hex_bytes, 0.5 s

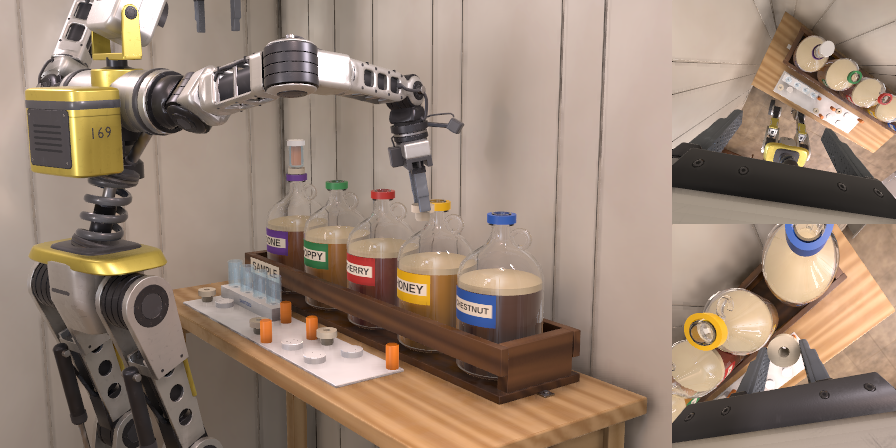R 158 265 1640, 17 99 1, 7 0 -100, 42. L -280 -82 2163, 0 100 0, 77 0 -64, 110. Base. Camera 589, 0 18 98, 100 1 0

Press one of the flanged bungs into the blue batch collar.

D5C9F7717800800800B63800800800800800800000800800800
